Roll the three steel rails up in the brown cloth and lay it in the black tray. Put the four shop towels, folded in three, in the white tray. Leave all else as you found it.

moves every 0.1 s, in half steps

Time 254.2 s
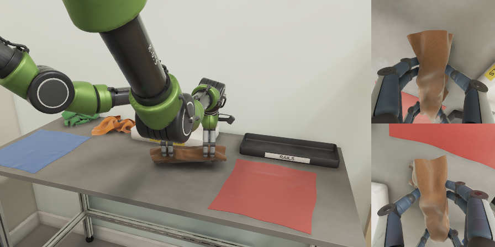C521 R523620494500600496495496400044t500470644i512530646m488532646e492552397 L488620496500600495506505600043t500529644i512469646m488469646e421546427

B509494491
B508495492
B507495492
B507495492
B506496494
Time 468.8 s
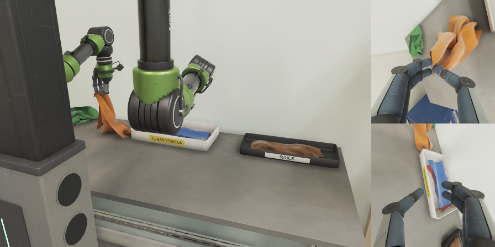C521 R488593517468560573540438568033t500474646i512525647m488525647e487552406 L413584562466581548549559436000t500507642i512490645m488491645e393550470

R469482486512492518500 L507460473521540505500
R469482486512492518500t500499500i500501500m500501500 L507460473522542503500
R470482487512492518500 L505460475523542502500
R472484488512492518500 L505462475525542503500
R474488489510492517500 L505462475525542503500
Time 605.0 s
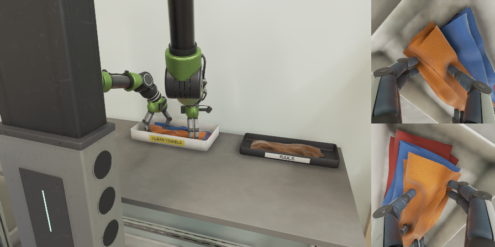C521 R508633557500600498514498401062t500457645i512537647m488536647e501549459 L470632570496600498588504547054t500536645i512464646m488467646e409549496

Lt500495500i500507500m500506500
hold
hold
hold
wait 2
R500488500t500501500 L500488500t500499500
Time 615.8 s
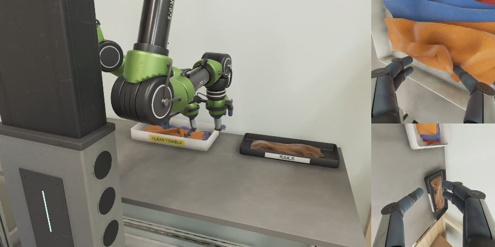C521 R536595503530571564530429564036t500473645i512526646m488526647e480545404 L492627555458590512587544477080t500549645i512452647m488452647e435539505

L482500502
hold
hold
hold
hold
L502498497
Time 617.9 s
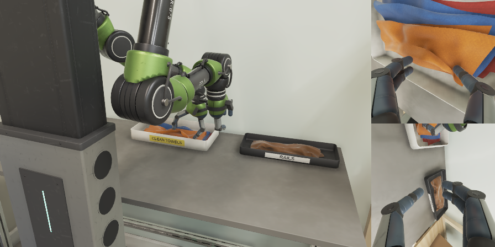C521 R536595503531571564530429564036t500473645i512526646m488526647e480545404 L502627554458590511587544476080t500549645i512452647m488452647e446531509

L513498499
L510498500
L506498499
L504498498
hold
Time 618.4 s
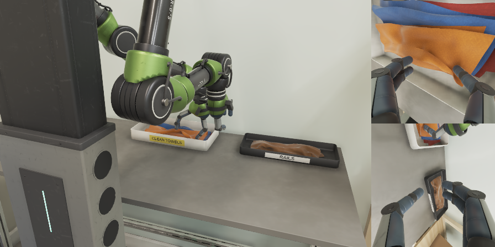C521 R536595503530571564530429564036t500473645i512526646m488526647e480545404 L504627554458590511587544476080t500549645i512452647m488452647e449528511

L499498497
hold
L498498499
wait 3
R495500507498506503500t500499500i500501500m500501500 L498490499
R494502515495512504500t500498500i500502500m500502500 L498480499
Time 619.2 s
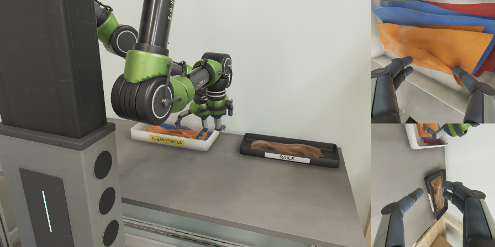C521 R536595503531571563530430564036t500473645i512526646m488526647e480545404 L505627554458590511587544476080t500549645i512452647m488452647e449528511

R491504523491518506500 L498472499500498500500
R491506528491522506500t500497500i500503500m500503500 L498468499
R488508531490524508500 L498468499
R487508532490526508500t500497500i500503500m500503500 L496472499t500502500i500498500m500498500
R485506536489528509500 L493474500500502500500
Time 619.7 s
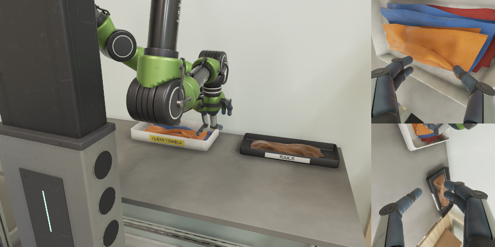C521 R535596508536576555542435563043t500469645i512530647m488529647e487548410 L505622554458590511587544477080t500549645i512452647m488452647e446532509

R483506539489530509500t500497500i500503500m500504500 L489476502499504497500t500504500i500496500m500496500
R482506543489532512500 L481478506
R482506546488534514500t500496500i500504500m500504500 L473478511499504494500t500504500i500496500m500496500
R482506551490534515500 L463480518499504494500i500497500m500497500
R481506552490536515500t500496500i500504500m500504500 L454480521499504494500t500504500i500496500m500496500
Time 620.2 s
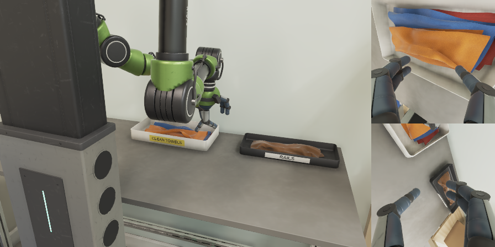C521 R532598516540582540560443556052t500465645i512534647m488534647e494551422 L502618556460591512587542475090t500554646i512447647m488447647e440536507

R478506556491538516500i500503500 L446482526499504494500i500496500m500496500
R477506557490540518500t500496500i500504500m500504500 L439482528499504494500t500504500i500496500m500495500
R476506559490540518500 L432484531498506496500t500504500i500496500
R475506561490540518500t500496500i500504500m500504500 L428486533496506495500t500505500i500496500m500496500
R474508562490540518500t500497500i500504500m500504500 L428488533496506495500i500496500m500496500
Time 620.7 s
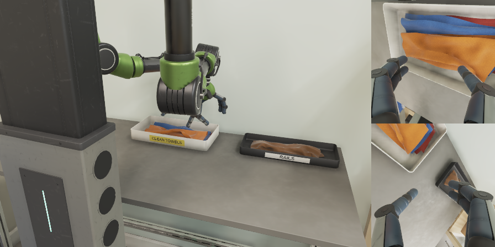C521 R528600527539589524578454542061t500460645i512538647m488539647e499552437 L491615561464593512588538471102t500560646i512441647m488441647e430541505

R474508562490542518500t500496500i500504500m500504500 L430488534497504493500t500504500i500495500m500495500
R474510562490542518500i500504500m500504500 L433492534499504494500t500503500
R474510562492542519500t500496500i500504500m500504500 L436494533497506493500t500505500i500495500m500496500
R473512564495542518500t500496500i500504500m500504500 L436498533497506493500
R473514564499544516500t500496500i500504500m500504500 L436500533495506489500t500504500i500496500m500496500
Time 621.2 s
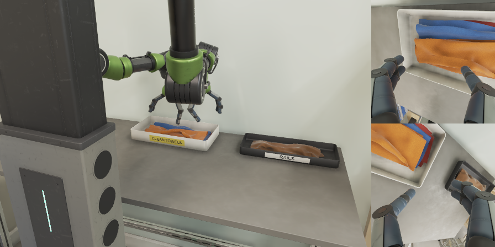C521 R523602539533594508592466520072t500455645i512544647m488544647e502550453 L478613568469594511588533467115t500567646i512434647m488435647e422544504

R473516564501544516500t500496500i500504500m500504500 L433502534495506489500
R473518564503544514500t500496500i500504500m500504500 L433502534496508488500t500503500i500497500m500496500
R472520565503542514500t500496500i500504500m500504500 L433504534496508488500
R472522565503542514500t500496500i500504500m500504500 L434506532496508488500t500504500i500497500m500496500
R471524563503542514500t500497500i500504500m500504500 L441508532495506489500
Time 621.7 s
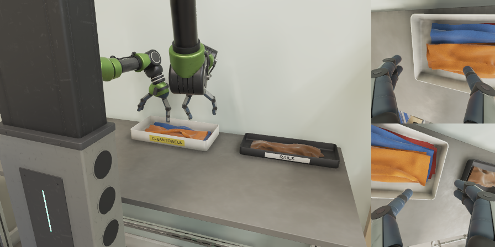C521 R518606551525597500596475492084t500449646i512550647m488550647e504547465 L466614575477597510589525462124t500571646i512430647m488429647e415546505

R470526557503540514500t500496500i500504500m500504500 L449510528495506489500t500504500i500497500m500497500
R468528553503540514500 L460512523495506489500t500502500
R465530546503538514500t500496500i500503500m500503500 L470510518495506489500i500498500
R464532541504534512500 L481512514495506489500
R460534536503526509500i500502500 L489516509
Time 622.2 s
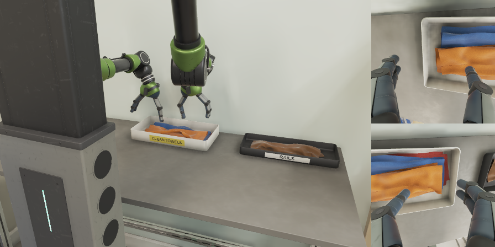C521 R512612562516599495593483467093t500444646i512554647m488554647e505544474 L458617580484599507589517458126t500575645i512426647m488426647e412546507

R459538530503518507500 L494522505497504493500
R457544526 L497528505497502493500
R457550524502504501500 L498532503
R455554522 L499536502498502496500
R457554519 L500536500498502496500
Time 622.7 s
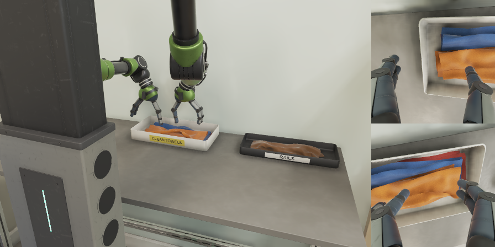C521 R504621568513599494590486460095t500443646i512555647m488555647e503541480 L458622581488599505589513456126t500575645i512426647m488426647e412545510

R460550516 L500534500498502496500
R472536509 L500524500
hold
R493506500
hold
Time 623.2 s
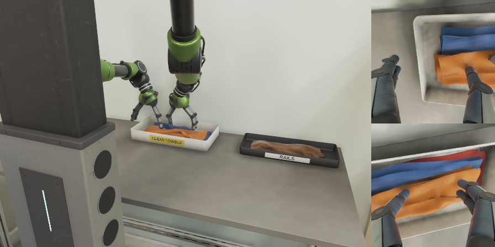C521 R498628570513599495590486460095t500443646i512555647m488555647e502538485 L458627582490599504589511455126t500575645i512426647m488426647e412544512

hold
hold
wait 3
R502498497 L502498497
hold
hold
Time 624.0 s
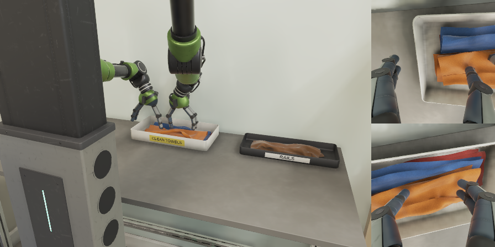C521 R498628570513599495590486460095t500443646i512555647m488555647e502538485 L458627581490599504589511455126t500575645i512426647m488426647e412544512

hold
hold
R499500497 L498500499
R499502497 L498504499
R499506497 L497506498
R499508497 L497508498
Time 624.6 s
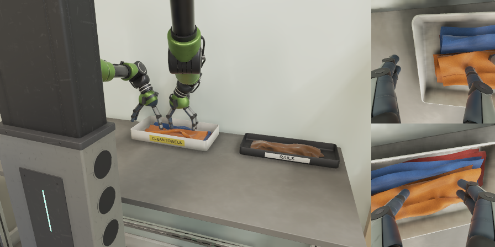C521 R499628570513599495590486460095t500443646i512555647m488555647e502538485 L458628581490599504589511455126t500575645i512426647m488426647e413544512

R499508497 L497508498501500498500
R499508497 L497508498
R499510497 L497508498
R501510496 L497508498
R499508497 L497506498
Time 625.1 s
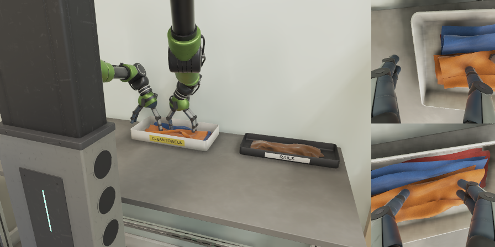C521 R499631570513599495590486460095t500443646i512555647m488555647e502537487 L457630581491599505589510455126t500575645i512426647m488426647e412544512

R499506497 L498506496
R499504497
hold
hold
hold
Rt500501500 L495498497500502500500
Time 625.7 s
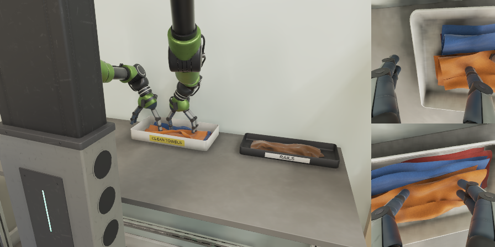C521 R498631570512599495591487460095t500443646i512555647m488555647e502536487 L457631581491599505589510455126t500575645i512426647m488426647e412544512

L492498494
L487498494
L486500493
L484500491
L484500489
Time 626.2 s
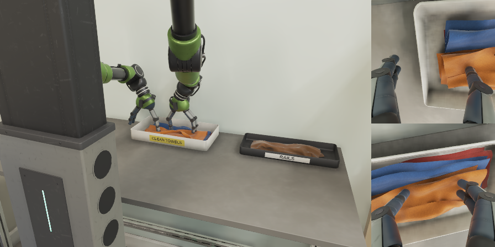C521 R498631570512599495591487460094t500444645i512555647m488555647e502536487 L455631580491599505588510454126t500575645i512426647m488426647e411545511

L484500489
L482500487
L482502487
L482502487
L481502489
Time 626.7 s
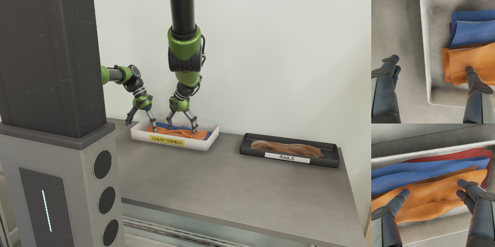C521 R498631570512599495591487460094t500443645i512555647m488555647e502536487 L451631578491599505588510454126t500575645i512426647m488426647e409546508

L480502486
L480502486
L480502486
L482502487
L484502489
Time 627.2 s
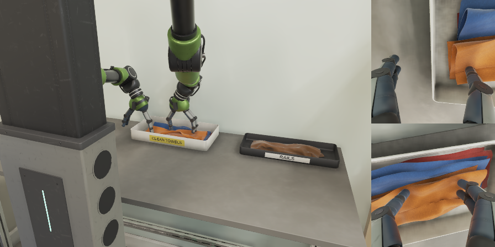C521 R498631570512599495591487460094t500443645i512555647m488555647e502536487 L448632576491599505588510454126t500575645i512426647m488426647e407547505

L484502489
L484502489
L485502490
L485502490
L487502491
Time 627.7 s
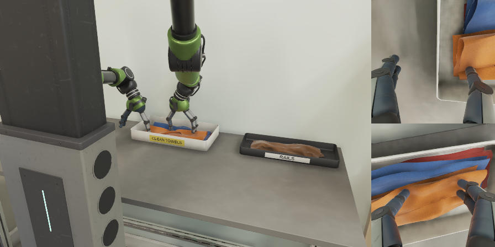C521 R498631570512599495591487460094t500443645i512555647m488555647e502536487 L445632574491600505588510454126t500575645i512426647m488426647e406548502

L489502492
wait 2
L498500496t500499501
Rt500500501
Rt500500501
Lt500498501
Rt500500499
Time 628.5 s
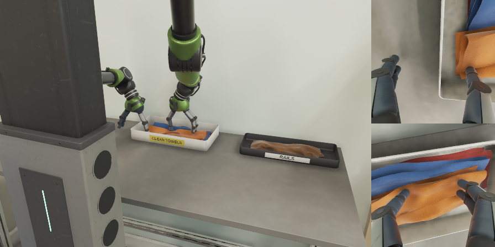C521 R498631570512599495591487460095t500443646i512555647m488555647e502536487 L444632574491600505588510454126t500576645i512426647m488426647e405549501

Rt500500499
L497500498t500498501
L495500494t500497501
L491502492
L489502488501500503500
L487502486
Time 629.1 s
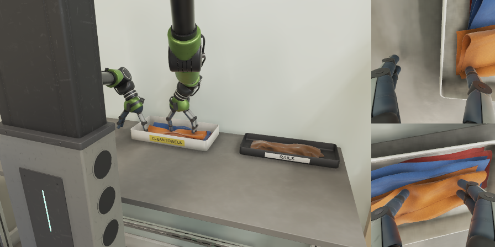C521 R498631570512599495591487460095t500443645i512555647m488555647e502536487 L443632573491600505588510454126t500575646i512426647m488426647e404549500

Rt500501501 L487502486
L486504485
L487504486
L489504485
L490504486
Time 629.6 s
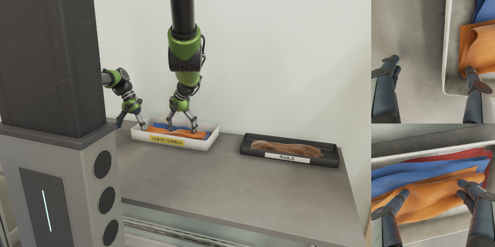C521 R498631570512599495591487460095t500443646i512555647m488555647e502536487 L441633571491600505589510455126t500576645i512426647m488426647e403550498

L492504487t500497501
hold
hold
Rt500502500
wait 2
R501496498 L499502497t500496502
R501492498
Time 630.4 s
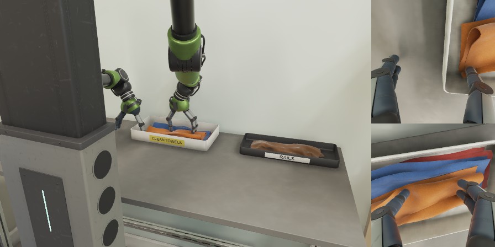C521 R498631570512599495591487460094t500443646i512555647m488555647e502536487 L440633570491600504589510455126t500576645i512426647m488426647e403550497

R501490498 L502500501502502504500
R501488498t500501500 L502500501
R499486497 L503500502
R499484497t500499500 L504500505
R499484497 L505500506
